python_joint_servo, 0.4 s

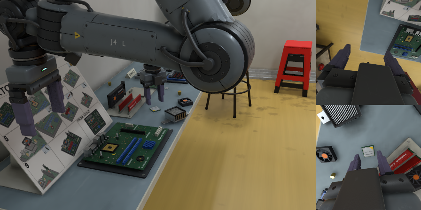R joints -38 17 11 101 -41 -58 -95, 159 -355 44, 0 0 -100, 74 67 0, 46. L joints -38 6 -4 142 7 -103 0, 212 242 265, 0 0 -100, 0 -100 0, 94. Torso joints 714. Base. Camera -187 721 550, 27 -86 -42, -96 -27 -5
right.servo_j([-0.668, 0.293, 0.198, 1.770, -0.713, -1.014, -1.657])
right.gripper.move(0.046)
left.servo_j([-0.669, 0.099, -0.079, 2.471, 0.127, -1.798, -0.001])
left.gripper.move(0.094)
torso.move(0.714)
base.move(0.000, 0.000, 0.000)

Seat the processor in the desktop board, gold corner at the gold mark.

right.servo_j([-0.656, 0.321, 0.139, 1.719, -0.624, -0.979, -1.696])
